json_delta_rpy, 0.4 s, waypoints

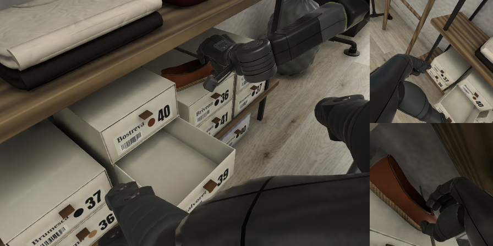R 532 -419 264, 5 -59 -81, 51 -68 53, 28, tips 15 25 124, 21 68 126, 4 68 125, -12 69 122, -28 71 109. L 590 162 548, 9 -81 -58, -94 -27 23, 96, tips 15 12 123, 21 -106 124, 4 -106 125, -13 -107 122, -28 -104 102. Camera 613 249 654, 0 -74 -67, -100 5 -6

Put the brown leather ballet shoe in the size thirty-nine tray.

{"right": {"position": {"x": 13.0, "y": -22.8, "z": -14.6}, "rotation": {"roll": 2.8, "pitch": 2.9, "yaw": 0.5}, "thumb": {"thumb_x": 0.2, "thumb_y": 0.4, "thumb_z": 0.7}, "index": {"index_x": 0.0, "index_y": 0.1, "index_z": 0.0}, "middle": {"middle_x": 0.0, "middle_y": 0.1, "middle_z": 0.0}, "ring": {"ring_x": 0.0, "ring_y": 0.1, "ring_z": 0.0}, "little": {"little_x": 0.0, "little_y": 0.2, "little_z": 0.0}}, "left": {"position": {"x": 0.1, "y": 0.0, "z": 0.0}, "rotation": {"roll": 0.0, "pitch": -0.1, "yaw": 0.0}}}
